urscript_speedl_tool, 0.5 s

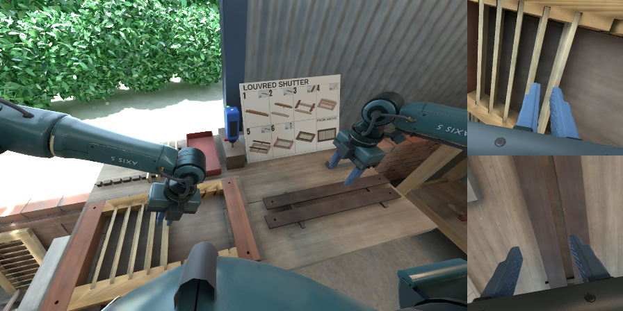R 324 387 340, 0 100 -1, 23 0 -97, 60. L -182 433 213, -46 88 -10, 86 47 20, 14. Base. Head -9 43. Camera 493, 0 68 73, 100 0 0

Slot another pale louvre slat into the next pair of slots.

speedl(in_tool([0.000, 0.000, 0.000, 0.00, 0.00, 0.00]), a=5) # right
rq_move(117) # right
speedl(in_tool([0.277, -0.084, 0.034, -0.57, -0.01, -0.01]), a=5) # left
rq_move(209) # left
set_base([0.000, 0.000, 0.000])
set_head([0.00, 0.00])
